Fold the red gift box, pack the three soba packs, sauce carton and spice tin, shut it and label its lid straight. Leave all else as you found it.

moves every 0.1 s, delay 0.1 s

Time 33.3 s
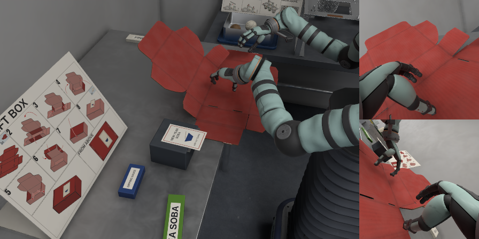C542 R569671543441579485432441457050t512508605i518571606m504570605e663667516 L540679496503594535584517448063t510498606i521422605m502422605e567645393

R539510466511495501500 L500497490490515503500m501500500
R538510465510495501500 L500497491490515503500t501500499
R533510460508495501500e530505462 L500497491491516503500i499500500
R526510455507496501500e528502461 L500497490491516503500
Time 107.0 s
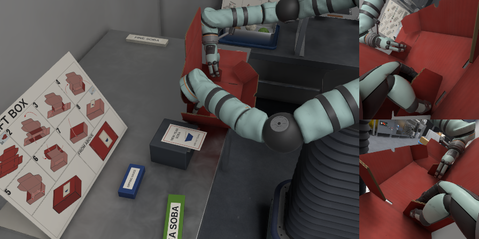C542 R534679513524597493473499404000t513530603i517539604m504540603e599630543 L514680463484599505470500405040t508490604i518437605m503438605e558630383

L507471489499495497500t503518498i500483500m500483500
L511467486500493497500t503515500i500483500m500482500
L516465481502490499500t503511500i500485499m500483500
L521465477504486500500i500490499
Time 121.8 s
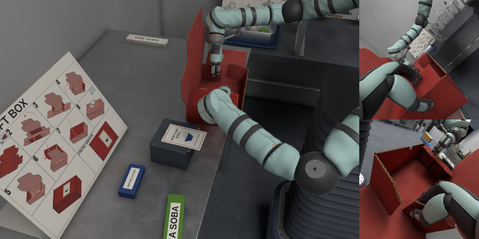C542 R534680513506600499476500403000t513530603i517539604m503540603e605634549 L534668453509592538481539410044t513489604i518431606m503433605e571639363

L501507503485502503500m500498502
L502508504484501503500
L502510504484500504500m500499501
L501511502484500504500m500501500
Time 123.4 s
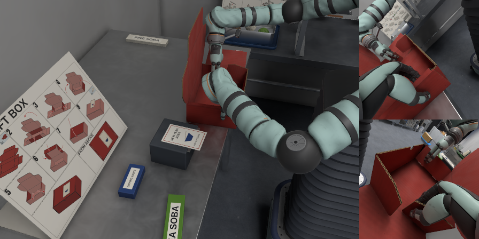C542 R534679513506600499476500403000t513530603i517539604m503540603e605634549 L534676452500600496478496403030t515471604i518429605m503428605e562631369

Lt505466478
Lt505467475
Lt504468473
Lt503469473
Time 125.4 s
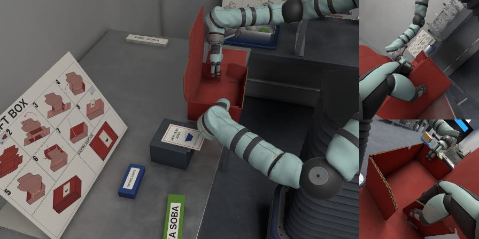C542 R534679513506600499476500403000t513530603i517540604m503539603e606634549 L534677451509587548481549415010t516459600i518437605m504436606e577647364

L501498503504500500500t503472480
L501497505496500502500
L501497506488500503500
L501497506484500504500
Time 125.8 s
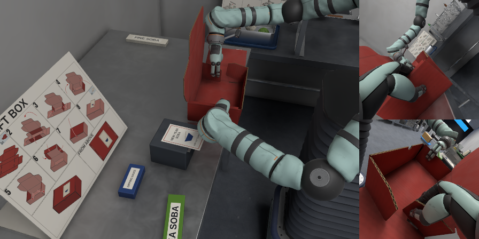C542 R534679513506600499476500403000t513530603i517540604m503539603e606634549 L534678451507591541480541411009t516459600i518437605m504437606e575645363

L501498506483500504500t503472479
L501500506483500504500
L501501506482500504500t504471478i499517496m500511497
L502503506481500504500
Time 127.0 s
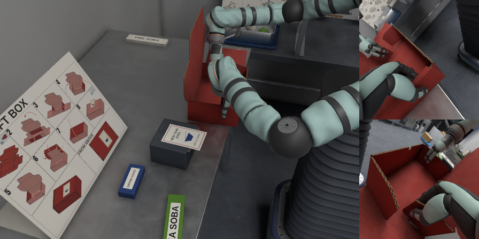C542 R534679513506600499476500403000t513530603i517540604m503539603e605634549 L534677452492597479478478405008t515464603i517444603m503443603e558627374

L500505498510500497500
L500504499510500498500
L500503500510499498500
L500503501506499498500
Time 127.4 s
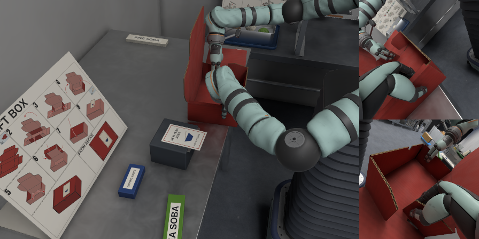C542 R534679513506600499476500403000t513530603i517540604m503539603e605634549 L534677452496600495477494403007t515462602i517443604m503442604e562630369

L500503501502500499500
Lt503472481
hold
L500502502501500500500
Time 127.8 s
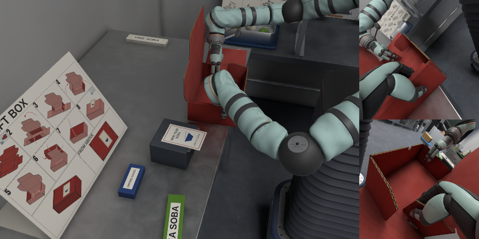C542 R534679513506600499476500403000t513530603i517540604m503539603e605634549 L534677452497600497477496403006t515461602i517442604m503442604e563631368

L500502502506500498500
L500502501512499497500
L500501500515499497500
L500500500515499496500
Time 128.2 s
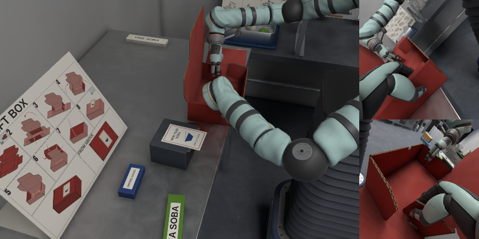C542 R534679513506600499476500403000t513530603i517540604m503539603e605634549 L534678451500599512477512403006t515460601i517442604m503441604e567635365

L500499501515499496500t503474483i500517495m501511496
L500498502516499497500
L500498501516499497500
L501498501516500496500t503476484i500518493m500512494
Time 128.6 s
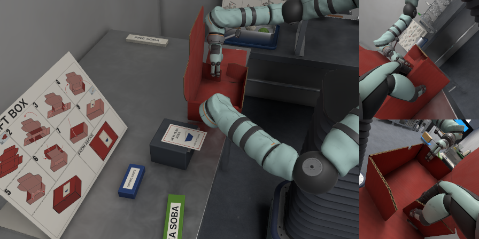C542 R534679513506600499476500403000t513530603i517540604m503539603e606634549 L534678451506593536479536409005t515459600i517441605m504441605e573641363

L501498501516500496500
L500497501516499497500
L500497501511499498500
hold
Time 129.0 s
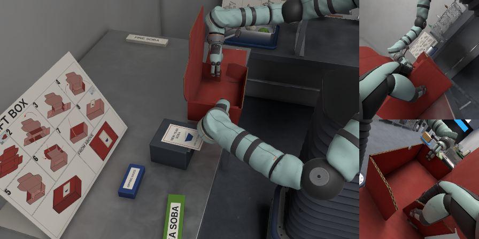C542 R534679513506600499476500403000t513530603i517540604m503539603e606634549 L534678451509587549481550416007t515461601i517441604m504441605e577647364

L501497502497500501500
L501497503490500503500
L502497504487500503500
L502498505485500503500t503475484i500516495
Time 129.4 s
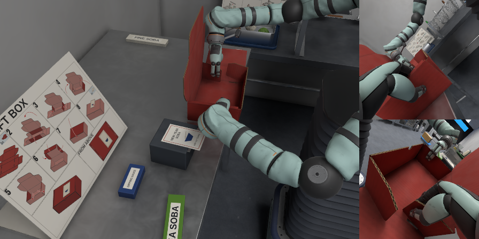C542 R534679513506600499476500403000t513530603i517540604m503539603e606634549 L534678451506593537479537409005t515460601i517443604m504442604e574642363

L501499505485500504500
L501500505485500504500
L501501505484500503500
L501502505483500503500
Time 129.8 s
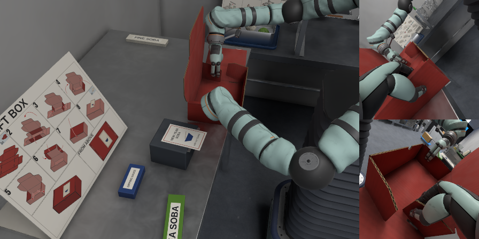C542 R534679513506600499476500403000t513530603i517540604m503539603e605634549 L534678452501599514478514403004t515460601i518444603m504444603e567635365

L501503505483500504500
L501504505483500504500t503474483i499513496m500508498
L501506504483500504500
L501508504483500504500
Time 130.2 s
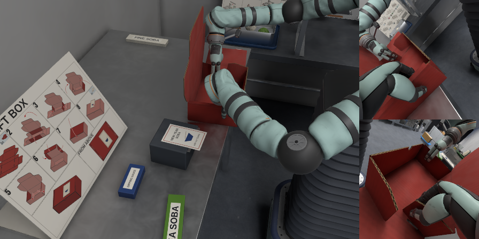C542 R534679513506600499476500403000t513530603i517540604m503539603e605634549 L534678452495599490477489403004t515461602i517445603m504445602e561628370

L501509504483500504500t503471480i500512496m500506499
L501510503485500503500
L501507502494500501500
L500504500505500498500
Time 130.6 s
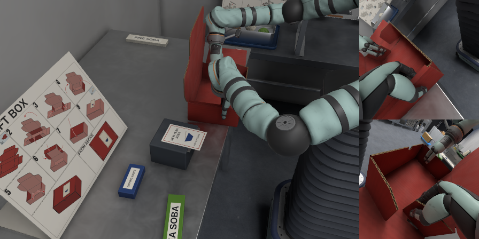C542 R534679513506600499476500403000t513530603i517540604m503539603e605634549 L534678452491596473478472407004t515463602i517446602m504445602e557625376

L500503499511500497500
L500502499512499497500
L500500499512499497500
L500499500511500497500
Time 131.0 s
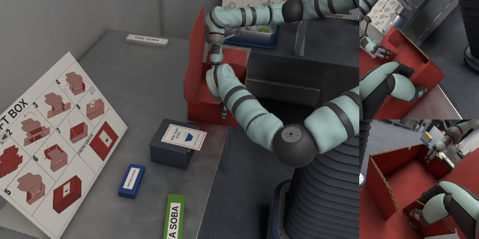C542 R534679513506600499476500403000t513530603i517540604m503539603e605634549 L534678452496599490477490403004t515461602i518445603m504444603e561629370

L500499501507500498500
Lt503473482i499513496m500508497
hold
hold
R501499501500500500500 Lt503470481i500518493m500513495
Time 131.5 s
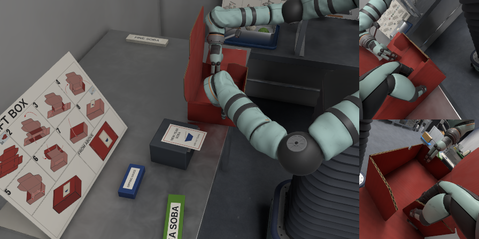C542 R534679513506600499476500403000t513530603i517540604m503539603e606634549 L534678452497600497477496403004t515460601i517444604m504444604e562630368

hold
hold
hold
R502498500 Lt503469479
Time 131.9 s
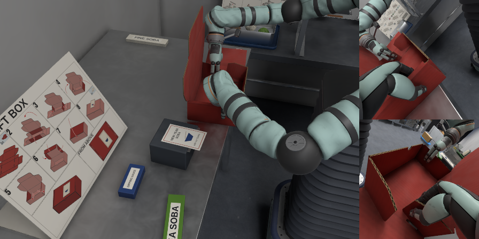C542 R534679514506600499476500403000t513530603i517540604m503539603e606634550 L533678452497600497477496403003t515460602i518444604m503444604e562630368

L502500501
hold
R501499499
hold
R502498500
hold
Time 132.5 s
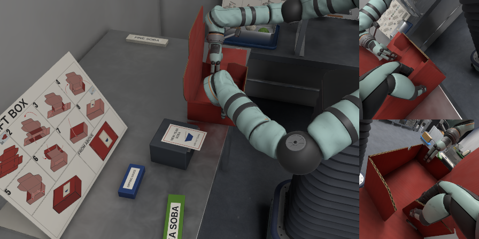C542 R534679514506600499476500403000t513530603i517540604m503539603e606634550 L534678452497600497477496403003t515460602i518444604m503444604e562630368

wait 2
Rt502522490i499485492m501494497 Lt503474484i499514496m501511496
Rt500504499i500497499m500499500 Lt502481490i499509498m501508497
Rt500499500i500501500m500501500 Lt501486493i500506498m501507497
Rt500499500i500501500m500502500 Lt500489495i500504499m501506498
R501499500t500499499i500502499m500502499 Lt500491496
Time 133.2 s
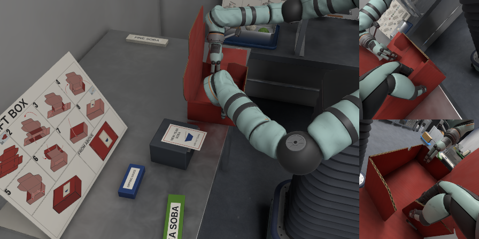C542 R534679514506600499476500403000t513528604i517541605m503540604e606634550 L534678452497600497477496403004t515460603i517443604m504443604e562630368

Rt500499500i500503500m500503500 Lt500493497i500503499m500505498
Rt500494500i500511500m500511501 Lt500494497i500502499
Rt500490501i500514501m500515502 Lt500495498
Rt500490501 Li500501500
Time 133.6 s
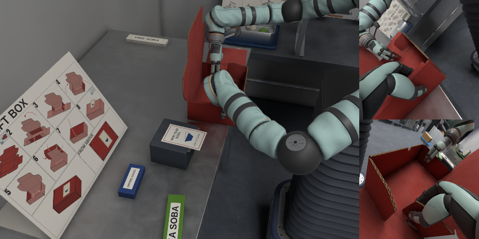C542 R534679514506600499476500403011t513524604i517548604m503547604e606634550 L534678452497600497477496403005t515461603i517443604m504443604e562630368

Rt500496501m501507501
Ri500503500
Lt500495499m500504499
Rm500501500
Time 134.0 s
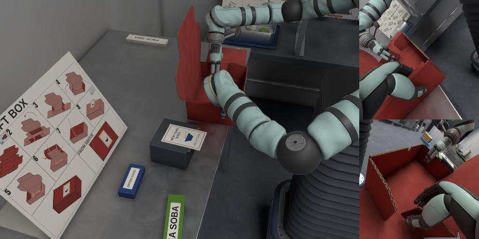C542 R534679514506600499476500403028t513517605i517558605m504557605e606634550 L534678452497600497477496403006t514461604i517443604m503443604e562630368

Rt500501499
Rt499502499 Lt500494498i500502500m500505499
hold
hold
hold
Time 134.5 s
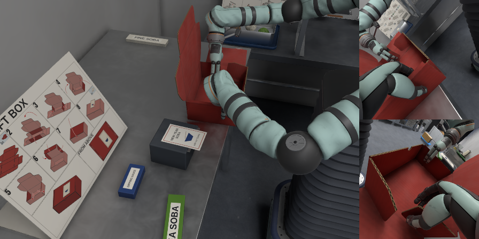C542 R534679514506600499476500403027t512519604i517558605m503558605e606634550 L534678452497600497477496403006t514461604i517443604m503443605e562630368

hold
hold
R501499500
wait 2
R504490497500499501500t500500501
R506480494500499502500
R505471491500501502500
R503465487499504501500t501500500
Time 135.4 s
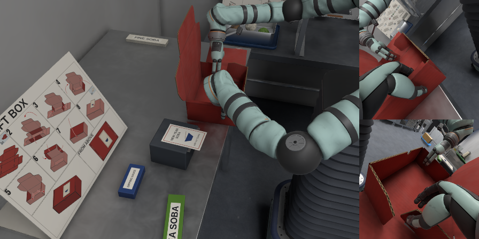C542 R535674512504600499476500403027t512518605i517558605m503558605e607632553 L534678452497600497477496403006t514461604i517443604m503443605e562630368

R499465478498509499500
R495469469497513498500t501501499
R492481463497512499500t500502499
R491494461498508500500t500503500
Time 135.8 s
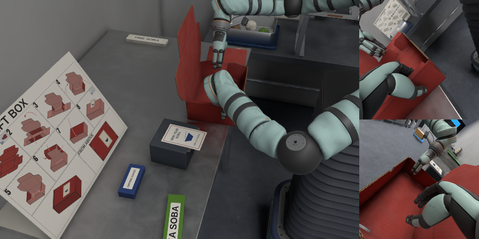C542 R534660501505600496462498407027t513519604i517558605m503558605e604629552 L534678452497600497477496403006t514461604i517443604m503443605e562630368

R490501460499506500500
R490503460499506500500
R490503460499506501500
R490503459499505501500
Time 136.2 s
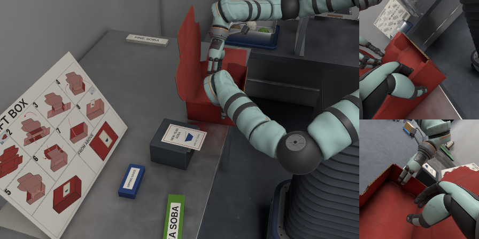C542 R529661483505600494453497412024t513521605i517558605m503558605e598629541 L534678452497600497477496403006t514461604i517443604m503443605e562630368

R490503460499505501500 Lt501493498m500506498
R490503460500506501500
R491504460500506501500
R491503463499505502500
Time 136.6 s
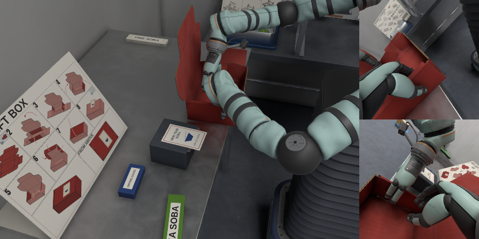C542 R524663465504600493446496416024t513521605i517558605m503558605e592629528 L534678452497600497477496403005t514461604i517443604m503443605e562630368

R495501478
R499499493
hold
R501499501500500500500 L501500500
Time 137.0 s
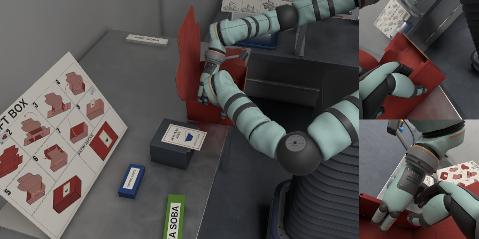C542 R522664457502600492443495418024t513521605i517558605m503558605e591628524 L534678452497600497477496403005t514461604i517443604m503443605e562630368

hold
hold
hold
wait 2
R501498502
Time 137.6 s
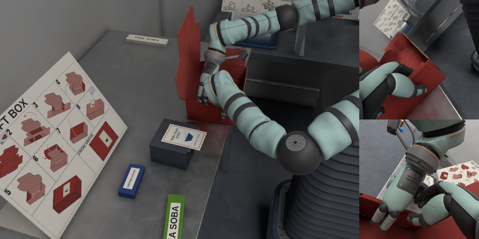C542 R522664457503600492443495418024t513521605i517558605m503558605e591628524 L534678452497600497477496403005t514461604i517443604m503443605e562630368

hold
hold
hold
R501499502t500505500i500497501m500495500
R500498503500501500500
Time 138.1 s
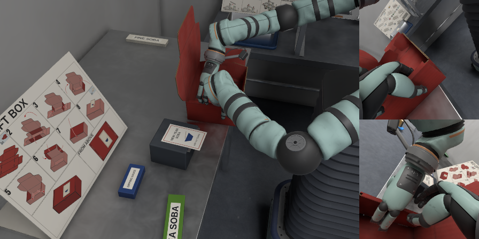C542 R522664458503600492443495418022t513522605i517557605m503557605e591628524 L534678452497600497477496403005t514461604i517443604m503443605e562630368

R499498503t500505500i500495500m500495500
R499498503t500505500i500493500m500495500
R500498502t499505500i500494500m500495500
Rt499505500i500494500m500495500
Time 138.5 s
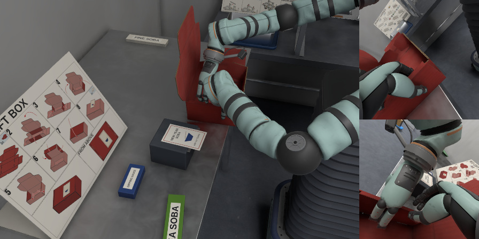C542 R521664459503600492443495418009t513529605i517550606m503550605e591628524 L534678452497600497477496403005t514461604i517443604m503443605e562630368

R501498501t500505500i500493500m500495500
R501499501t500505500i500493500m500495500
R501501501t500506500m500495500
R501503500t501510496i500491496m500496498
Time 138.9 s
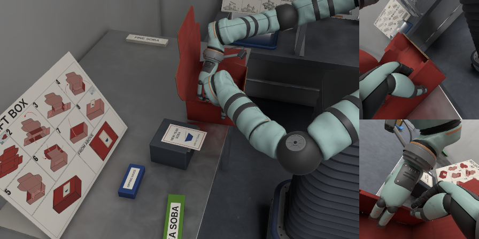C542 R521664459503600492443495418000t513534605i517543606m503544606e591628524 L534678452497600497477496403005t514461604i517443604m503443605e562630368

R501502500t503523490i499484493m501492496
Rt502513495i499492497m500496498
Rt502510497i499495498m500498500
Rt502503499i501499500m499500501
Rt501502499i501500500
